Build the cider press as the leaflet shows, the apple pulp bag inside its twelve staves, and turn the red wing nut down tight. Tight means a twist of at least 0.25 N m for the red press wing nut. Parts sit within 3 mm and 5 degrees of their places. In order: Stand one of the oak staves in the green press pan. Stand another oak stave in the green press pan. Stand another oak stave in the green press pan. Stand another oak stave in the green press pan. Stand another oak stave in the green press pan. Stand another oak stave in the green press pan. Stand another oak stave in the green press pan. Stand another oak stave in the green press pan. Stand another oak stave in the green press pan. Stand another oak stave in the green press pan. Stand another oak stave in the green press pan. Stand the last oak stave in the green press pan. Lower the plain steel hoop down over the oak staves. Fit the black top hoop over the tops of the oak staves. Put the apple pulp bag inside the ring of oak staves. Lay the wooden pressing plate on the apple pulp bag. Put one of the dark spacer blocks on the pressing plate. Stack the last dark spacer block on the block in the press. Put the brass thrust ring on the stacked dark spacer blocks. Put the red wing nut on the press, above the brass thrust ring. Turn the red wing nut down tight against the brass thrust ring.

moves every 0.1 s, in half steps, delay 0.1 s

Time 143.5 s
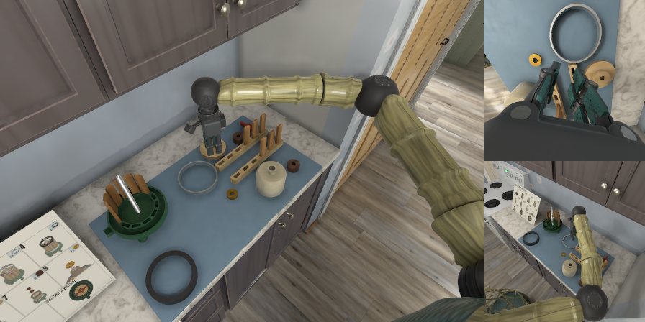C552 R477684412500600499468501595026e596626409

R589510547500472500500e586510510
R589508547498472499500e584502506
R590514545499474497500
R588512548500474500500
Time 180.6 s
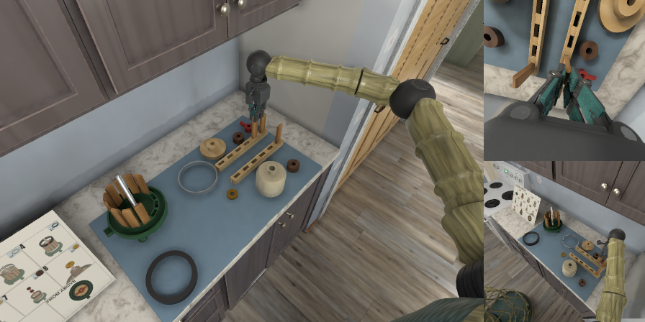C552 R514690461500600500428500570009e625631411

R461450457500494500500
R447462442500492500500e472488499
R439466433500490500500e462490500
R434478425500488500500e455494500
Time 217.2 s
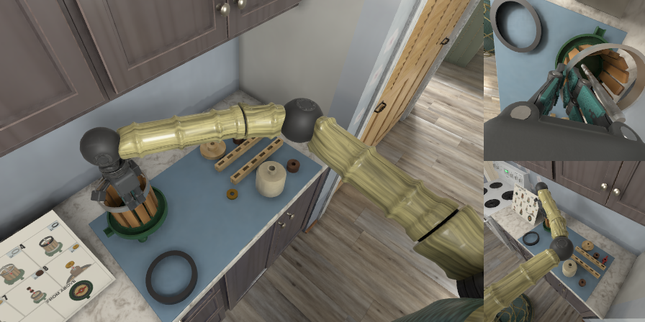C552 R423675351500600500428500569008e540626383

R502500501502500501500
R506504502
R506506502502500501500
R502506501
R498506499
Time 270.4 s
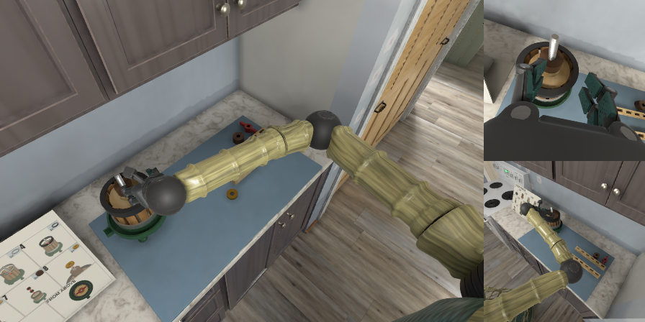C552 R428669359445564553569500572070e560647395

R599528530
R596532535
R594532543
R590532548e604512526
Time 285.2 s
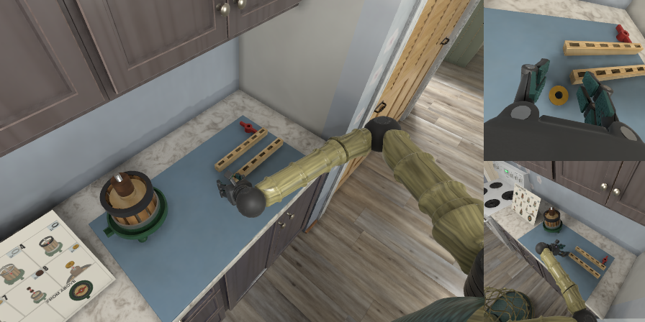C552 R490714391469565570592500540062e614663406

R501504498
hold
R498502499
R498500499
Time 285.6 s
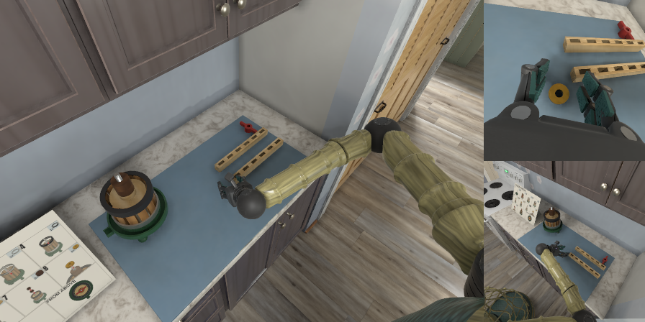C552 R490716391469565570592500540062e614663406

hold
hold
R500500500
R500502500
R501514498
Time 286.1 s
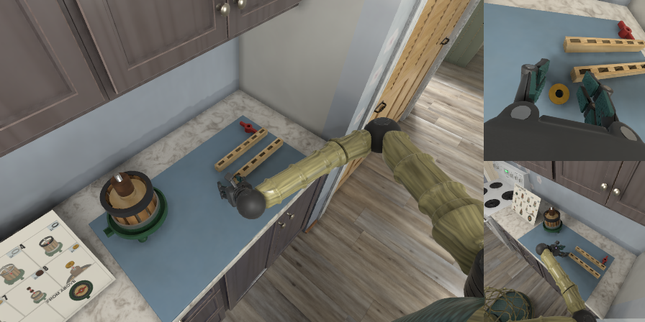C552 R490716391469565570592500540062e614663406

R501526498
R501530498
R501526498
hold
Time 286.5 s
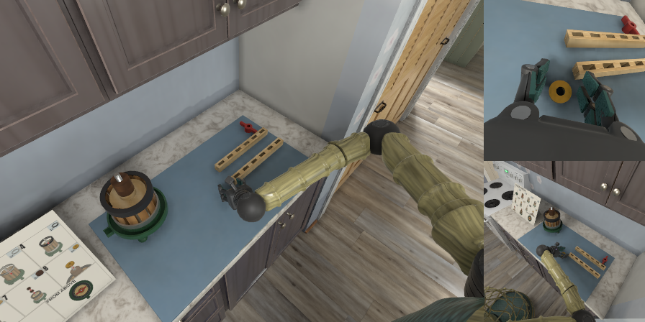C552 R490720391470565570592500540062e614665406

R499502497
hold
R499500497500500500460
R500500500500500500460
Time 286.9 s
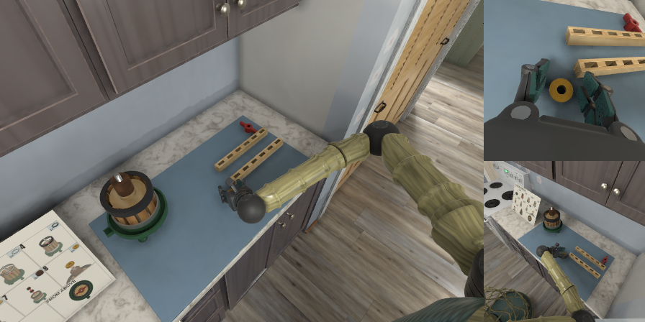C552 R490722390469565570592500540061e614666406

R500500500500500500460
R498498499500500500490
R498498499500500500490
R500498500500500500490
hold
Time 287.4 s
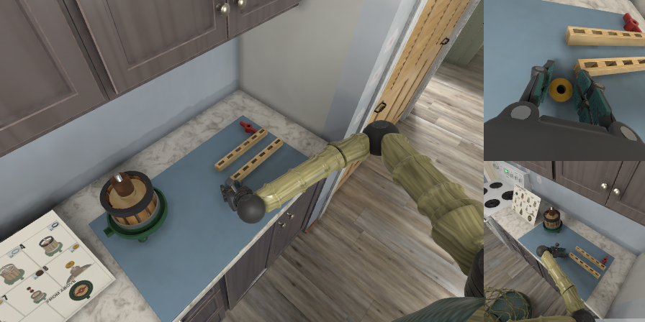C552 R490722390470565570592500540043e614666406

hold
hold
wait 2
R498482499
R498464499
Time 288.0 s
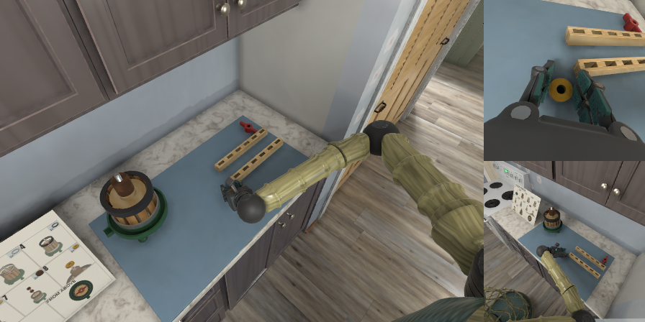C552 R490722391470565570592500540043e614666406

R497442498e501482506
R492428495500498500500
R470424488500494500500
R445430482500492500500
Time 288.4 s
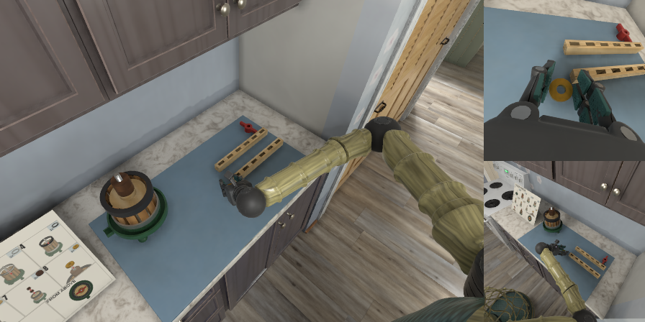C552 R489711390469565570591500541043e614662407

R428436476501490498500
R420434473501488498500
R418432472502486501500e432476495
R421432471499486502500e436478493
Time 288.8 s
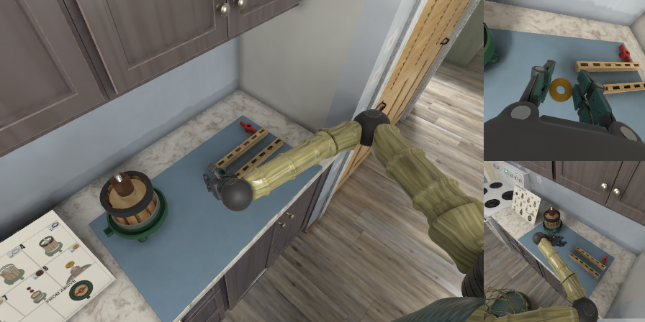C552 R475696386464565567588499547043e601655407

R420434473499486502500e437476491
R418432472500486500500
R418432472502486501500
R420430473502486501500
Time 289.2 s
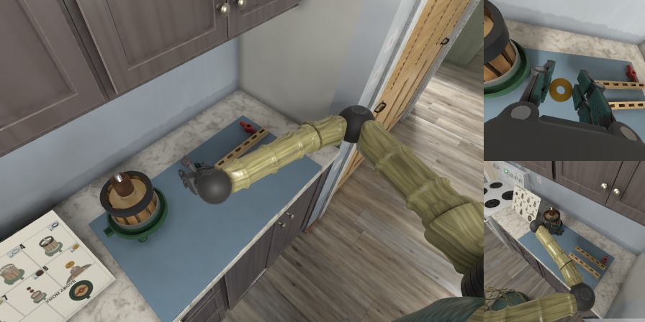C552 R458682380457565563583500556043e586649405

R423432472500486500500
R421432471500486500500
R418432472499486502500e440474479
R418434472499486502500
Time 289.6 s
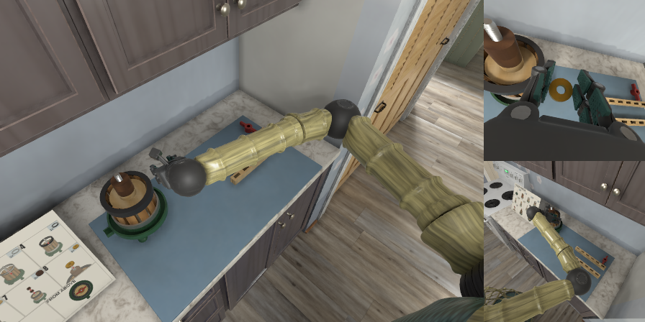C552 R442669374452565559577500563043e572641401

R420440473502486501500
R423448472502488501500
R424468473
R431490475
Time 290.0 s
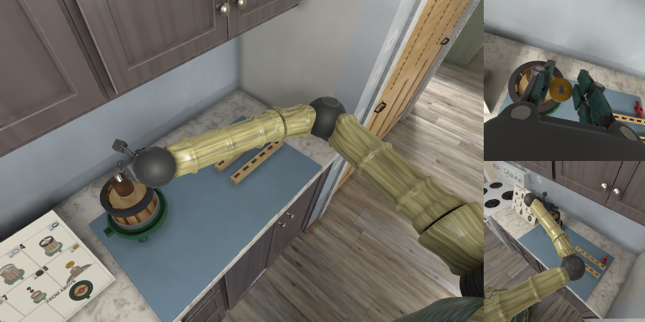C552 R423654368446565554570500571043e558634395

R448500481
R469498490
R488498497
R498500499
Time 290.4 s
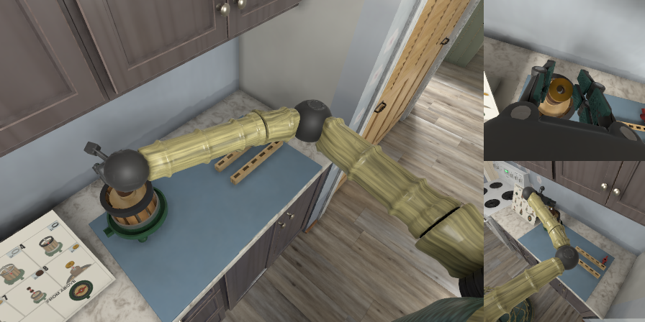C552 R411653364445565553570500572043e548633389

R500502500
R500502500
hold
hold
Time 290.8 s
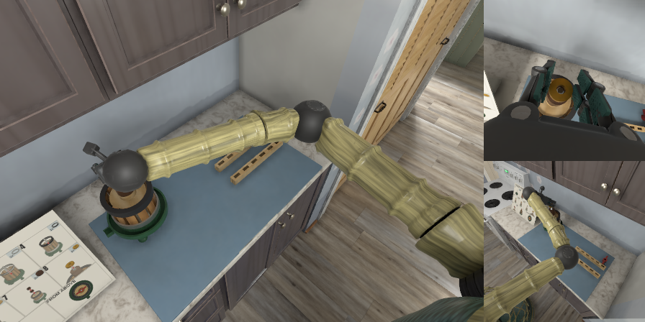C552 R410653364445564553570500572043e548633389

R501500503
R498500503
R498504503
R500506500
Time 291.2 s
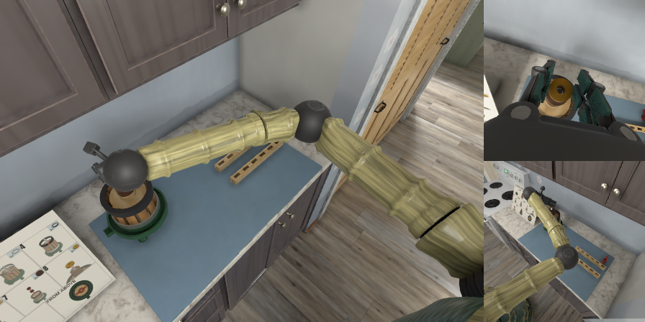C552 R410653364445564553570500572043e548633389

R501508498e500510500
R501510498e498512499
R500512500e500510500
R500512500e500506500
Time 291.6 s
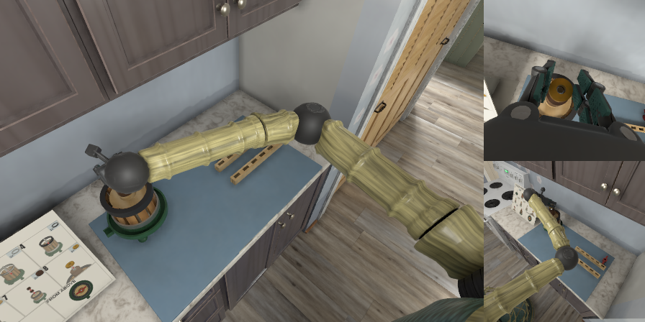C552 R410655365445564553570500572043e548635389

R501520498e503512499
R501524498
R500522500
R500516500
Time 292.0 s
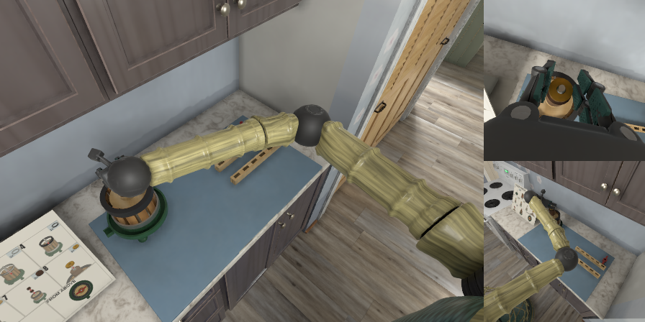C552 R410659365445564553570500572043e548637389

R500504500
hold
hold
hold
R500500500498498499515
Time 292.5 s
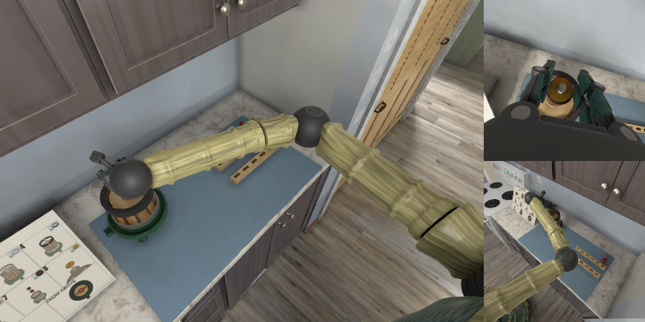C552 R410661365445564553570500572043e549638389

hold
R500500500500500500500
hold
R502498497
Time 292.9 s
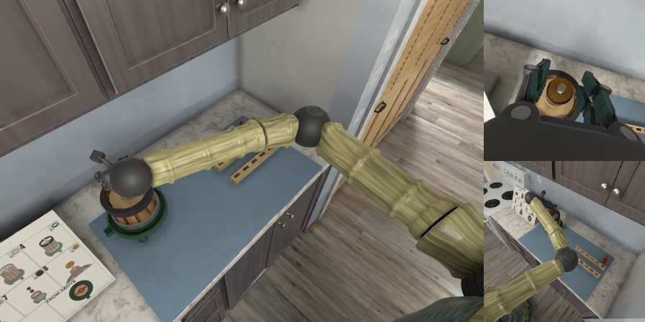C552 R410661365445565553569500572058e549638389

R509490489
R519478481500500500496
R531468477
R539464480
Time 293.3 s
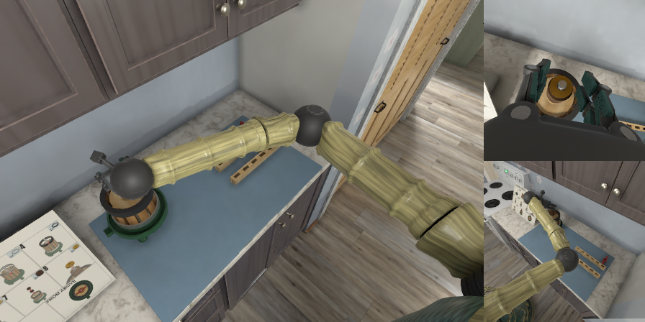C552 R412660363445565553569500572058e549637390

R545478507
R548496540
R556512569e569510537
R562518582e583516541
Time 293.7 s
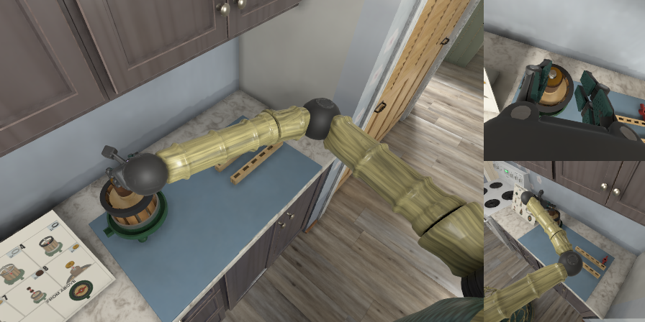C552 R422654364445565553569500572054e557634395

R564522586500498500500e593520540
R564522586e595516537
R565526584e589510531
R563530583e592514527
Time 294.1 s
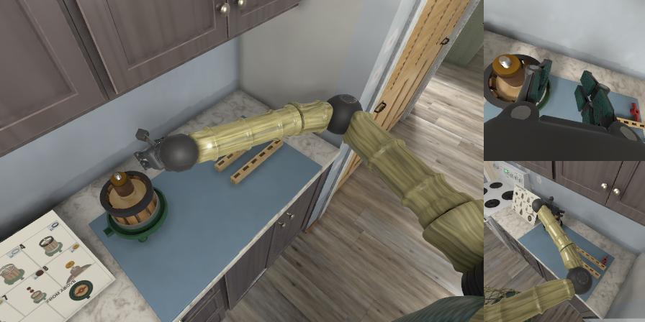C552 R435659383444564552569500573054e576638403

R562528585e592516523
R562528585500498500500e588512518
R562534582e586514514
R562532582
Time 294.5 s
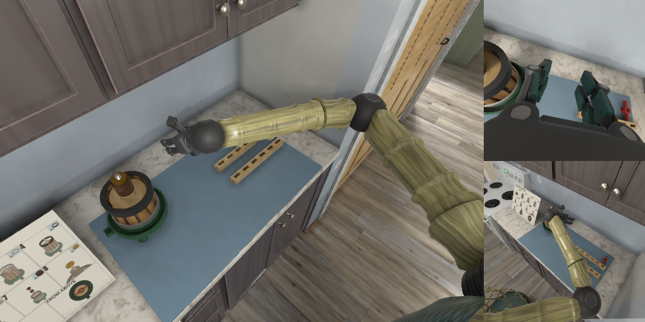C552 R447665399444564552568500573054e596641408

R563536580
R563536580
R562536582500498500500e577510502
R562536582e574510499
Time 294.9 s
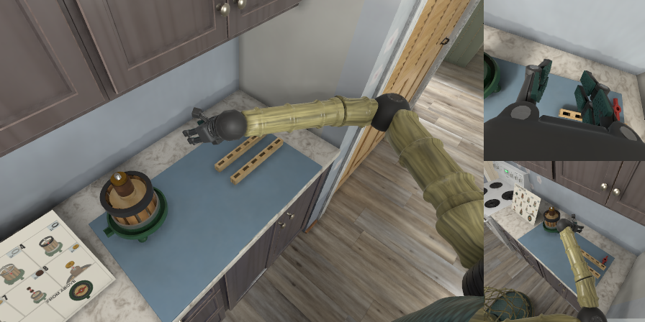C552 R463673419444564552568500573054e614643410

R560540581e570510497
R560540578e564508496
R560540578e563504495
R561542579500498500500e556506493
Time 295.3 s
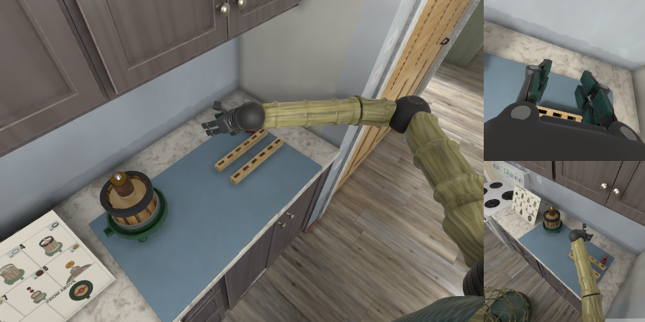C552 R474681435443564551567500574054e630645409

R561542579e555506492
R560546578e548504492
R558546577e543504492
R558546577e539506491
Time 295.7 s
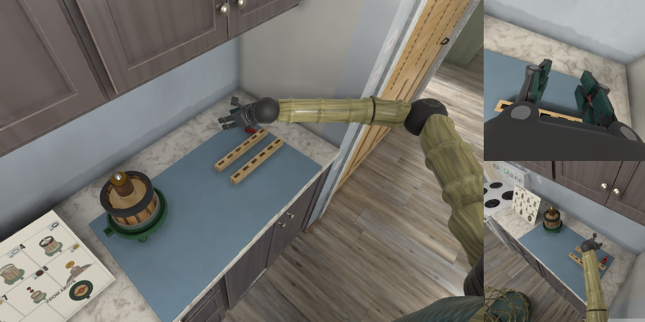C552 R489692455443564551567500575054e641646408

R559548575499498497500e533506493
R558550572
R544552558500500500500
R531552541
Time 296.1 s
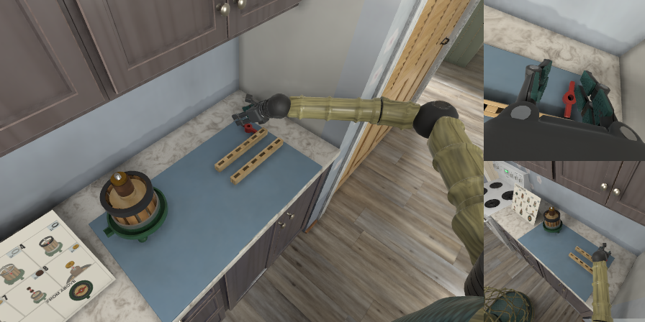C552 R502702472443565550566500575054e649647406

R518544521
R506528506
R500512500
hold
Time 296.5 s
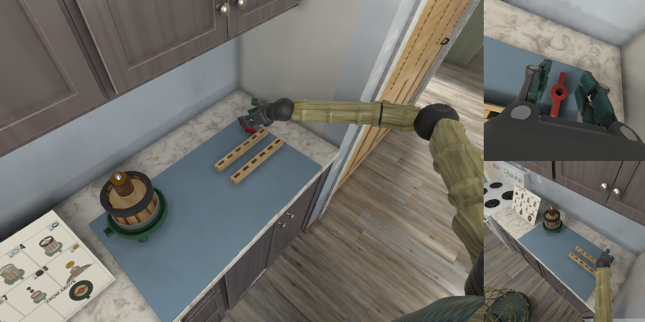C552 R506711478443565550566500575054e649649406

R499500497
hold
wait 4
R498498496
hold
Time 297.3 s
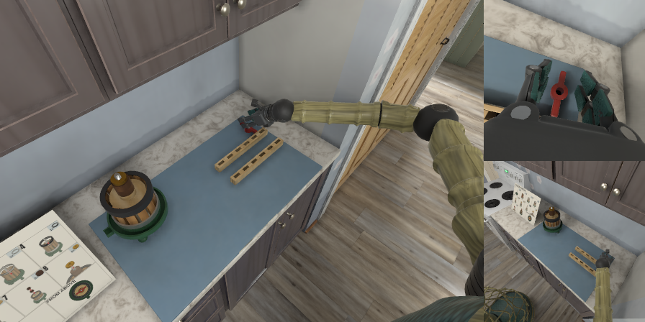C552 R506713478443565550566500575054e649649406

hold
hold
R500508500
R498518499
R498528499
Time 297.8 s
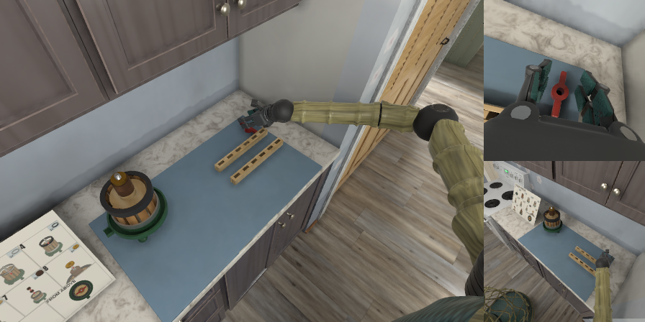C552 R506713478443565550566500575054e649649406

R497534501
R497528501
R498518499
hold
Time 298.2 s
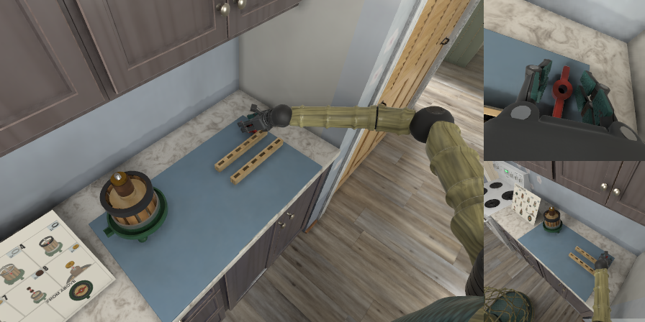C552 R506720478443565550566500575054e647652406

hold
hold
R498500499500498500460
R498500499500498500460
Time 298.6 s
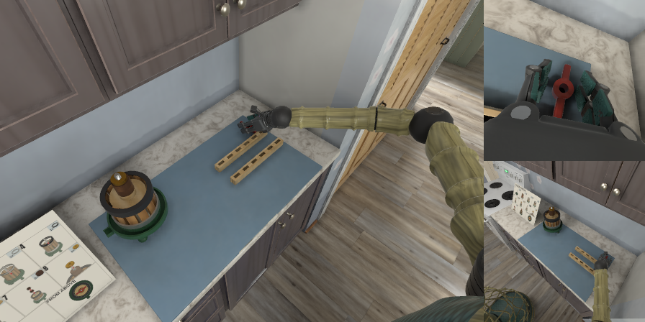C552 R506721478443565550566500575054e647652406

R499498497500500500460
R499498497500500500490
R499498497500500500490
R498498499500500500490
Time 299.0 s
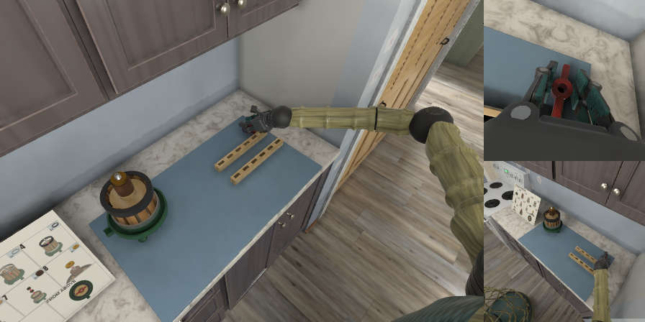C552 R506721478442565550566500575035e647652406

hold
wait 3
R499482497e503502499
R499464497
R498442496
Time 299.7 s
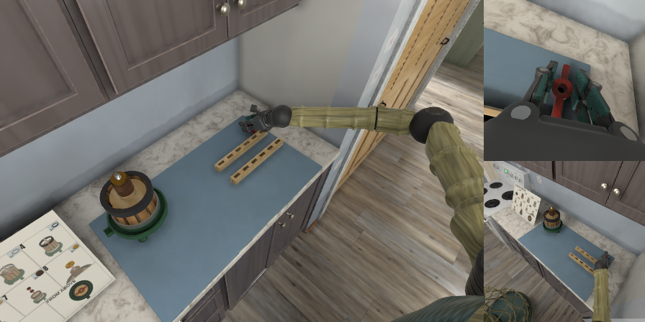C552 R506719478443565550566500575035e648652406

R492426490
R478432472
R462446452500498500500
R447454438e478498505
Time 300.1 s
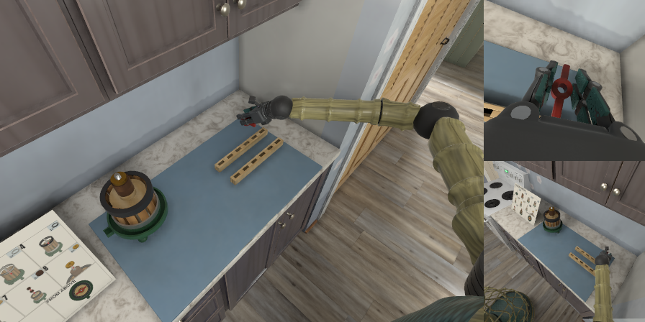C552 R503707475442565550566500575035e649647406

R439456428500496500500e471504505
R436456422
R438454423502496501500
R436456422
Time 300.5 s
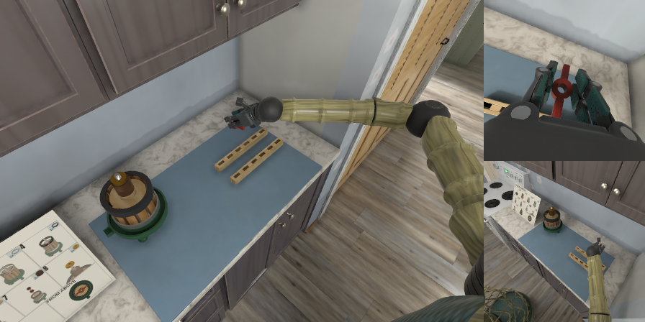C552 R490696459441565549564500577035e643647407

R437456424500496500500
R437456424e451496507
R438454423500496500500e445502505
R436456422
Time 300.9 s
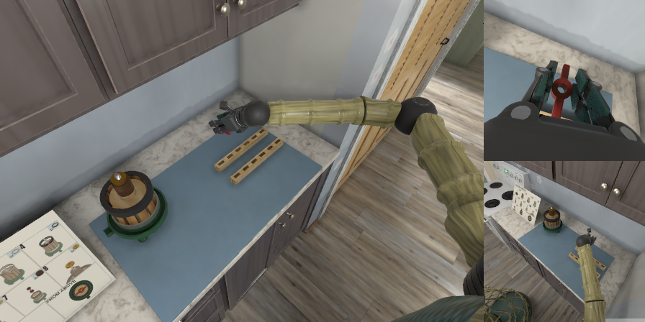C552 R476687442440565547562500579035e633645409

R435456423500496500500
R437454424
R438456423500496500500
R438456423e434494499
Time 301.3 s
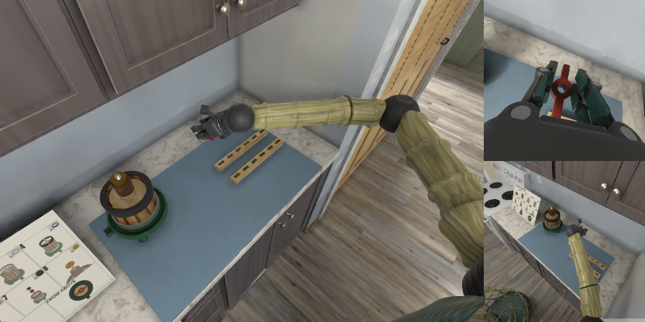C552 R462678426439565546560500580035e620644410

R438456423500496500500e431494497
R436456422e428492494
R436454422500496500500
R438456423
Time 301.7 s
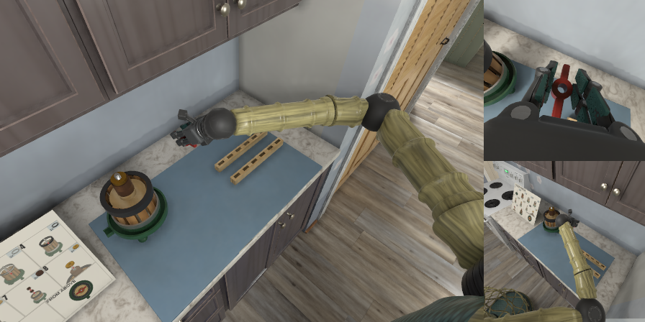C552 R449669409438565544558500582035e604642409

R438456423500496500500
R437454424502496501500e423482484
R437456424e420486480
R438456423500496500500e418482476
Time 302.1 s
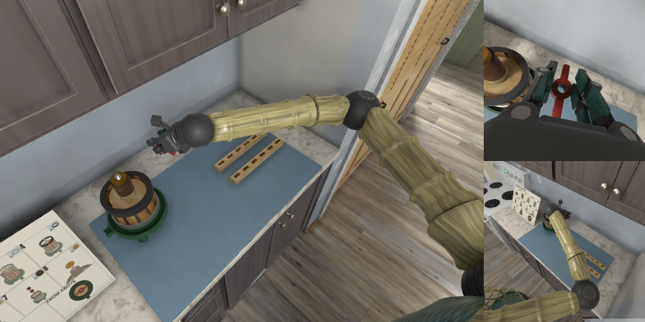C552 R435659392436565542555500583035e588638406

R438458423500496500500e423482475
R436468422
R434482421
R440492426
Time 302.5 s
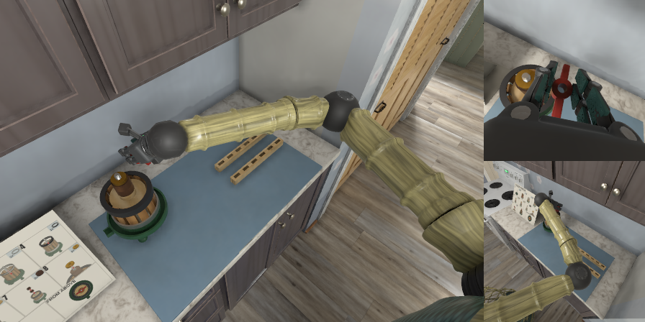C552 R421652376436565541554500584035e570634401

R450500437
R465498454
R481496474e474506486
R493496489e492510495
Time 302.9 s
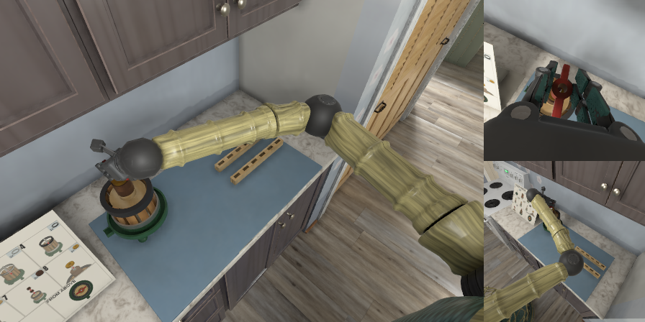C552 R411652364436565541554500584035e556632394

R498500496e497504498
hold
hold
hold
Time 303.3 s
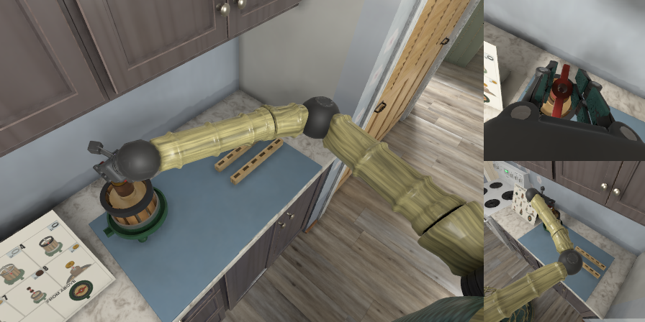C552 R410652363436565541554500584035e554633393

hold
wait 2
R503498499
hold
hold
